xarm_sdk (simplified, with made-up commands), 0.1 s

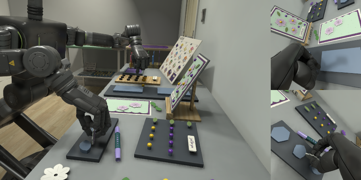R 530 -367 43, 0 0 -100, 94 33 0, 8, tips 15 36 123, 23 58 125, 6 59 125, -10 40 65, -21 39 59. L 514 126 93, 0 0 -100, -66 75 0, 0, tips 21 -44 80, 17 -48 124, 7 -44 74, -10 -40 66, -22 -39 60. Base. Camera 763 -785 325, -26 91 -32, 96 28 3
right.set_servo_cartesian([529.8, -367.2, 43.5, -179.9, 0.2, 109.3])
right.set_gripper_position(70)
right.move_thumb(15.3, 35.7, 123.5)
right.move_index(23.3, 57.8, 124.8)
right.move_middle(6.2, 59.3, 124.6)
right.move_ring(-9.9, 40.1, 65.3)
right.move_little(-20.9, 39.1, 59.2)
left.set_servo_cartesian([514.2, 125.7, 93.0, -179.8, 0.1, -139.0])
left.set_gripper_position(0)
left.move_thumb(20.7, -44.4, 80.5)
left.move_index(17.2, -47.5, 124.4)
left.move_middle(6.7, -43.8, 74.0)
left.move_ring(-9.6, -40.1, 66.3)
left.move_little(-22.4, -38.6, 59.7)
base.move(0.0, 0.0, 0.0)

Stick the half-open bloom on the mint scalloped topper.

right.set_servo_cartesian([529.3, -368.0, 43.1, -179.9, 0.2, 109.3])
right.set_gripper_position(106)
right.move_thumb(15.3, 33.7, 124.5)
right.move_index(23.5, 60.7, 125.6)
right.move_middle(6.2, 60.3, 125.6)
right.move_ring(-9.9, 40.1, 66.6)
right.move_little(-21.0, 39.0, 60.5)
left.set_servo_cartesian([514.3, 125.8, 93.0, -179.7, 0.1, -139.0])
left.move_thumb(20.7, -44.5, 80.5)
left.move_index(17.2, -46.6, 124.4)
left.move_middle(6.7, -43.8, 74.1)
left.move_ring(-9.8, -39.3, 66.9)
left.move_little(-22.4, -38.3, 59.5)
base.move(-0.1, -0.2, 0.0)
